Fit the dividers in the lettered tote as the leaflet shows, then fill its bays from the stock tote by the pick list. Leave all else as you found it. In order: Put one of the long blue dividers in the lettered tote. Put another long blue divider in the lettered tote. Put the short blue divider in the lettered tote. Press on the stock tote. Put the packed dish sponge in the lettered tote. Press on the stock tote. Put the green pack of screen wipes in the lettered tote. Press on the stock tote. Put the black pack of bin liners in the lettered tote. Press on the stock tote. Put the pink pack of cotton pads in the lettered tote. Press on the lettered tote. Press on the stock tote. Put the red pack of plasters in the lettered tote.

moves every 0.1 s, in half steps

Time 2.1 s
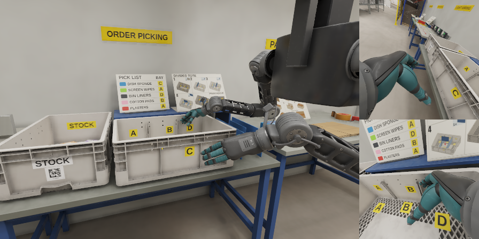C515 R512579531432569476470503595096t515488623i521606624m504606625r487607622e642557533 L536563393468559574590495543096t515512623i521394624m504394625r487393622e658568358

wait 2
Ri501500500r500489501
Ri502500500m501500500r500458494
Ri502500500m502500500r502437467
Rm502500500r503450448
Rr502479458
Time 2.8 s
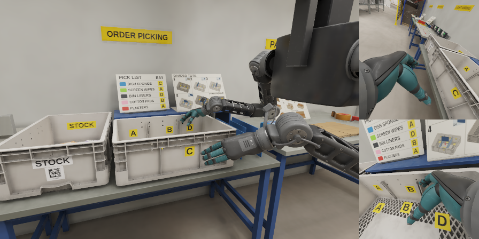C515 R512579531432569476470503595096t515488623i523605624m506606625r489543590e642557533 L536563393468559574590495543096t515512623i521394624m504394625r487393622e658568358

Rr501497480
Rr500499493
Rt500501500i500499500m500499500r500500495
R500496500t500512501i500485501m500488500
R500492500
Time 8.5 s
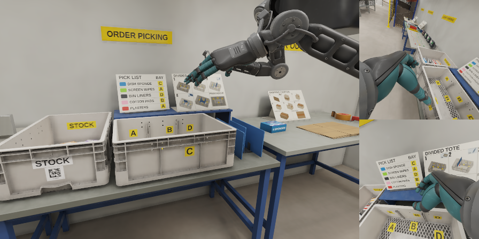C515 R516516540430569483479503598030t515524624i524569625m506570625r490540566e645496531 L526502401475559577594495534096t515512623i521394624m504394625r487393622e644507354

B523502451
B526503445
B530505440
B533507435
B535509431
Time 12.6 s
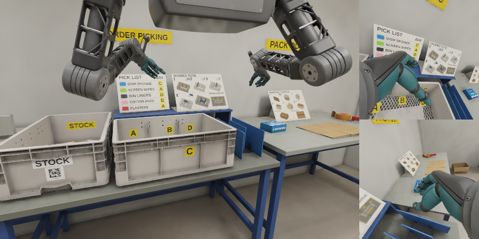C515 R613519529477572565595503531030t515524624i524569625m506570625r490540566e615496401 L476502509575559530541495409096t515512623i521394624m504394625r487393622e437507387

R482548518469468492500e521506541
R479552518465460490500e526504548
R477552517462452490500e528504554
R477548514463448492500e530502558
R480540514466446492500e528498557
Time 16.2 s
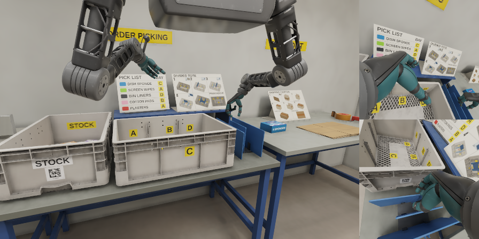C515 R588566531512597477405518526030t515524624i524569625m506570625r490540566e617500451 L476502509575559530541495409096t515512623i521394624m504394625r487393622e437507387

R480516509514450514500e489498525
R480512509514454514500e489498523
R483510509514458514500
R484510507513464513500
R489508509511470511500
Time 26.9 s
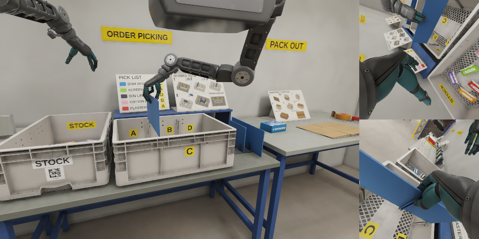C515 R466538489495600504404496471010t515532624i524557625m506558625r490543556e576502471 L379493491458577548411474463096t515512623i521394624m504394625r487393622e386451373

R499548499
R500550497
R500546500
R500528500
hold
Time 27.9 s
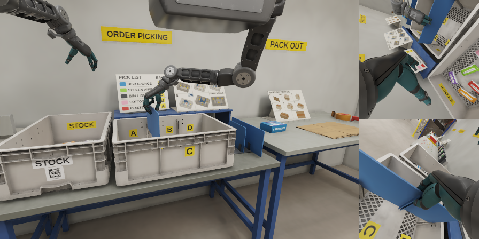C515 R466552488494600505405496471010t515532624i524557625m506558625r490543556e576503468 L379493491458577548411474463096t515512623i521394624m504394625r487393622e386451373

R499562501
R500574500
R499576499
R499578499
R499576501
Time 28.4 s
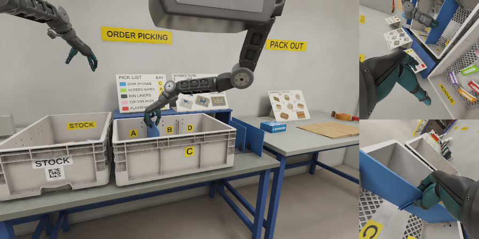C515 R466573488495600504405496471010t515532624i524557625m506558625r490543556e573504465 L379493491458577548411474463096t515512623i521394624m504394625r487393622e386451373

R500568500
R499556499
R499540499
R497526500t501508498i499495499
R497512500t500503500i500499500m500499500
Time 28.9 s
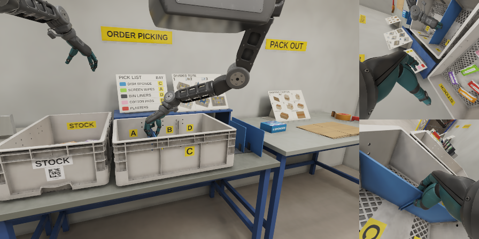C515 R466585488494600505404496471011t515531625i524556626m506558625r490543556e568504463 L379493491458577548411474463096t515512623i521394624m504394625r487393622e386451373

R497504500t500499500i500501500m500501500
Rt500498500i500504500m500504500
Rt500496499i500506500m500506500
Rt500492499i500511500m500510500r500498504
Rt500492499i500509500m500508500r500497506
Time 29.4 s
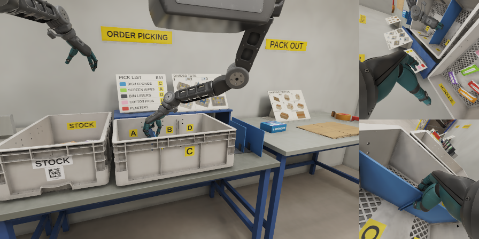C515 R466585488494600505404496471023t515526624i524563626m506564625r490542556e567504463 L379493491458577548411474463096t515512623i521394624m504394625r487393622e386451373

Rt500498500r500498508
hold
Rr500500504
hold
Rt500501500
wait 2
R501486501
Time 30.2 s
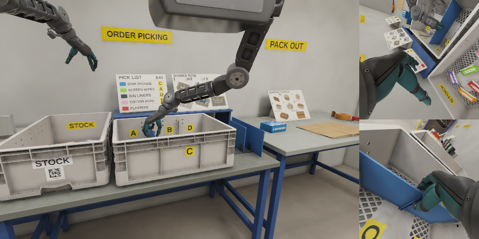C515 R466585488494600505404496471030t515524624i524569626m506569625r490540565e567504463 L379493491458577548411474463096t515512623i521394624m504394625r487393622e386451373

R503466500
R508440503500508500500
R513420504499516501500
R523418508499528501500
R528428511499534501500
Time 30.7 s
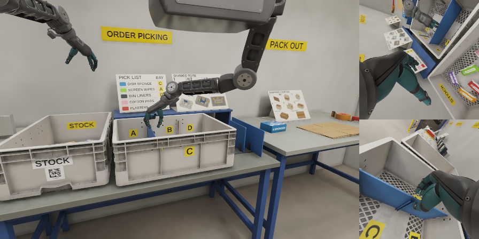C515 R469569490494600505402495482030t515524624i524569626m506569625r490540566e577506462 L379493491458577548411474463096t515512623i521394624m504394625r487393622e386451373

R535440513497538500500
R542446517497538500500
R551452520497538500500
R558462521499538501500e545510455
R562472523499540501500
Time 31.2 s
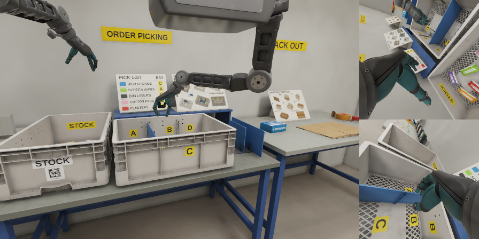C515 R481555494495600504401494516030t515524624i524569626m506569625r490540566e590508453 L379493491458577548411475463096t515512623i521394624m504394625r487393622e386451373

R565478523497540500500
R565484525497538500500
R567490527499538501500
R568496525500538500500
R568498525499538499500
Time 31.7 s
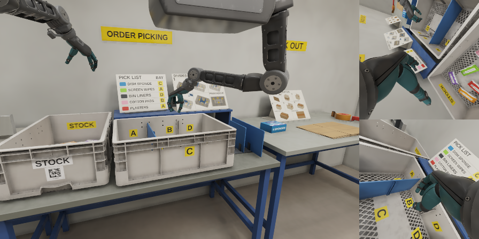C515 R496552500495600504412494547030t515524624i524569626m506569625r490540566e600508442 L379493491458577548411475463096t515512623i521394624m504394625r487393622e386451373

R568500525497538500500
R568500525499538501500
R568500525500538500500
R568500525499538499500
R568500525499538499500
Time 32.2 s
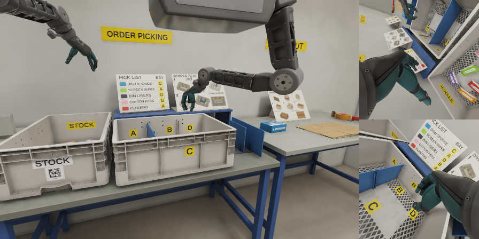C515 R516552507496600503436495577030t515524624i524569626m506569625r490540566e605507430 L379493491458577548411474463096t515512623i521394624m504394625r487393622e386451373

R568500525499538499500
R568500525500538500500
R567500527500538500500
R568500525499538499500
R569500527497540500500
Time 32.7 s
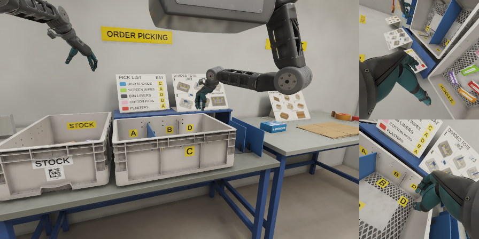C515 R533552513497600503463496593030t515524624i524569626m506569625r490540566e604507421 L379493491458577548411474463096t515512623i521394624m504394625r487393622e386451373

R569500527500540500500
R568500525499538499500
R568500525499538499500e494500494
R567500527500538500500e508498506
R569500527500538500500e503500506
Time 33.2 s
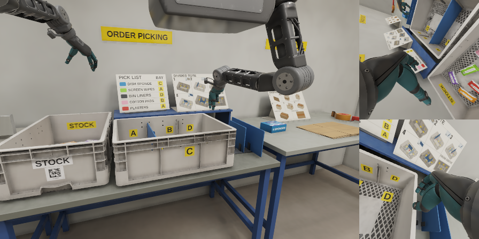C515 R553552521498600502501498600030t515524624i524569626m506569625r490540566e603507418 L379493491458577548411474463096t515512623i521394624m504394625r487393622e386451373

R569500527499538499500e493502504
R567498527499538499500e496502510
R567498527499538499500e507502518
R569498527499540499500e503504520
R569500527500540500500
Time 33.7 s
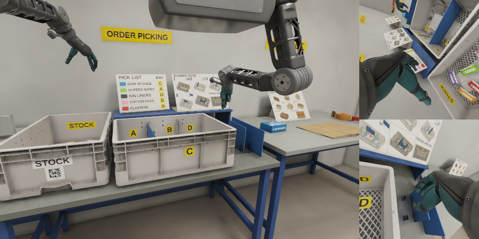C515 R571552528499600501535499594030t515524624i524569626m506569625r490540566e603507421 L379493491458577548411474463096t515512623i521394624m504394625r487393622e386451373

R568500525500538500500
R568502525499538499500e496504524
R568504525499538499500e509502534
R569504527499538499500e507500535
R568510525499538499500e494504534
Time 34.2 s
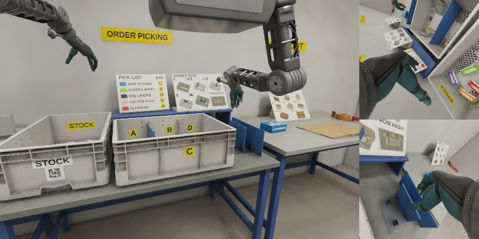C515 R589552535499600501565500576030t515524624i524569626m506569625r490540566e602508428 L379493491458577548411474463096t515512623i521394624m504394625r487393622e386451373

R567514527501538499500e486504534
R564522524501538499500e482506535
R562530523499540499500e482504538
R555540521499540499500
R548548520500538500500e492498545
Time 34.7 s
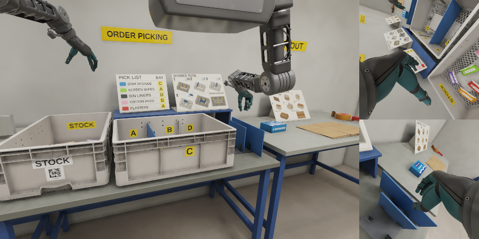C515 R606559541500600500588500548030t515524624i524569626m506569625r490540566e597509438 L379493491458577548411474463096t515512623i521394624m504394625r487393622e386451373

R537560514500536500500e501496544
R530564510500532497500e494496542
R514556506500522497500e487498530
R504540501500512500500
R503522500
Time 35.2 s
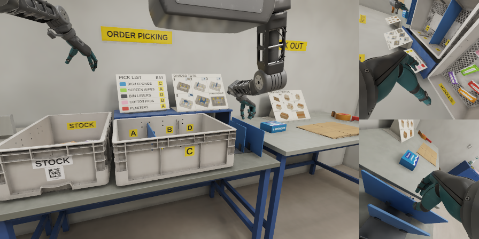C515 R611574543500600500597500526030t515524624i524569626m506569625r490540566e595508447 L379493491458577548411474463096t515512623i521394624m504394625r487393622e386451373

hold
hold
hold
R501512507
R504526516
R504548518500498500500
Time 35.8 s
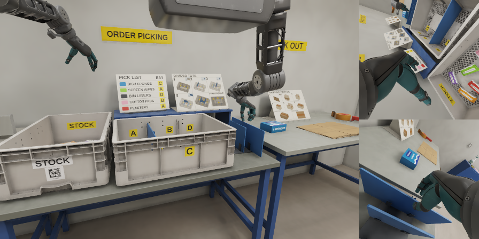C515 R612577545500600500597500525030t515524624i524569626m506569625r490540566e595508449 L379493491458577548411474463096t515512623i521394624m504394625r487393622e386451373

R504564516
R503558508
R501540504
R500520500
hold
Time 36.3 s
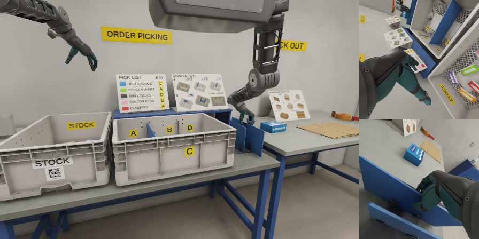C515 R613589547500600500596500526030t515524624i524569626m506569625r490540566e593507455 L379493491458577548411474463096t515512623i521394624m504394625r487393622e386451373

R500500500
Rt500505500i500494500m500495500
hold
Ri500494500m500495500
Rt500504500i500494500m500495500
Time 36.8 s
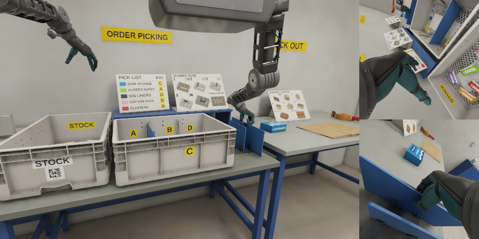C515 R613589547500600500596500526019t515529624i524562626m506564625r490540566e593507455 L379493491458577548411474463096t515512623i521394624m504394625r487393622e386451373

Rt500504500i500494500m500495500
Rt500504500i500494500m500495500
Rt500504500i500494500m500495500
Rt500499500i500494500m499500500
Rt500502499i500498499m500498499
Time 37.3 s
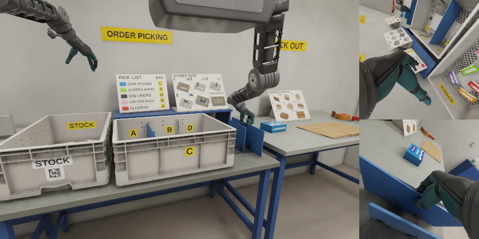C515 R613589547500600500596500526010t515532625i524553626m506559626r490540566e593507455 L379493491458577548411474463096t515512623i521394624m504394625r487393622e386451373

Rt501509497i499497498m500496498r500500499
Rt501515495i499496497m500493497r500500497
Rt501515495i499495497m499492496
R500498500i499496499m499491496r500500497
R500490500t501513496i499497499r500500497
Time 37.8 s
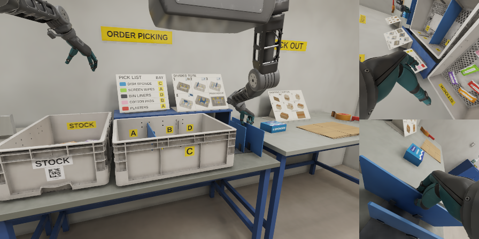C515 R613589547500600500596500526005t515535623i523551624m506559625r490540562e593507455 L379493491458577548411474463096t515512623i521394624m504394625r487393622e386451373

R500478500
R500456503r500501497
R500432503
R500412500r500501497
R500400500
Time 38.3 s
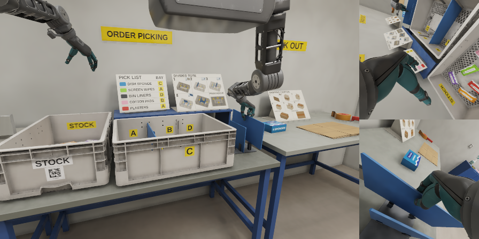C515 R613574547500600500596500526005t516535624i523551624m506559625r490541558e594508450 L379493491458577548411474463096t515512623i521394624m504394625r487393622e386451373

R500396500e518500487
R501396501i499496498r500501499
R501396501
R499394501
R499394501
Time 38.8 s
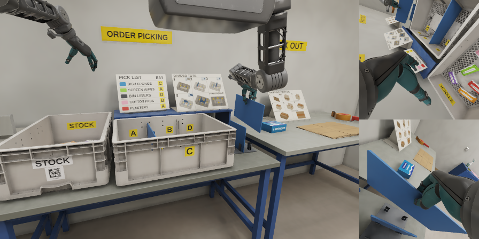C515 R613546547500600500596500526005t516535624i523551624m506558625r490542556e598508449 L379493491458577548411474463096t515512623i521394624m504394625r487393622e386451373

R500398500e514492517
R500410500
R501424501
R500446500t499513496r500501499
R500466500
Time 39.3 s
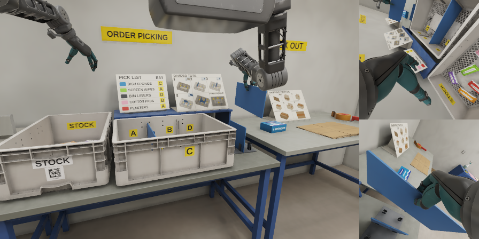C515 R613527547500600500596500526005t516535624i523551624m506559625r490543556e600506453 L379493491458577548411474463096t515512623i521394624m504394625r487393622e386451373

R500486500
hold
hold
hold
R497498500500498500500
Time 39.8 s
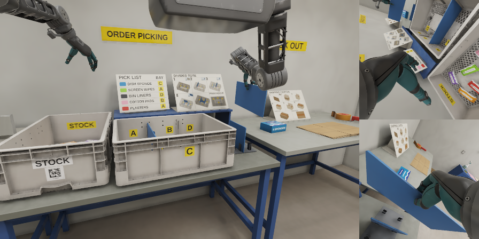C515 R613526547500600500596500526005t516535624i523551624m506559625r490543555e600506454 L379493491458577548411474463096t515512623i521394624m504394625r487393622e386451373

R493498499500494500500
R489498494500488500500
R482498490500482500500
R475498489500476500500t498512496i499496499
R467498487501470501500
